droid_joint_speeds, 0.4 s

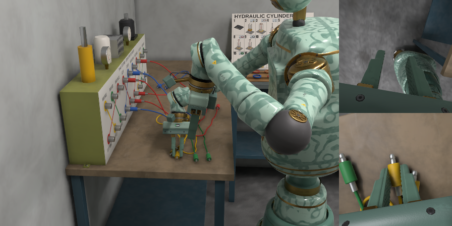R joints 52 28 -66 92 92 -83 -14, 457 -51 835, 0 44 -90, 100 1 0, 17. L joints 77 76 -48 131 141 -131 102, 371 333 1113, 18 0 -98, 1 -100 0, 33. Torso joints 348. Base. Camera 297 1329 1586, 12 -91 -39, -99 -12 -3

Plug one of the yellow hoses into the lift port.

[0.15, 0.12, 0.02, 0.22, 0.19, -0.16, 0.19, 1.00, 0.00, 0.00, 0.00, 0.00, 0.00, 0.00, 0.00, 0.70, 0.000, 0.000, 0.000, 0.000]
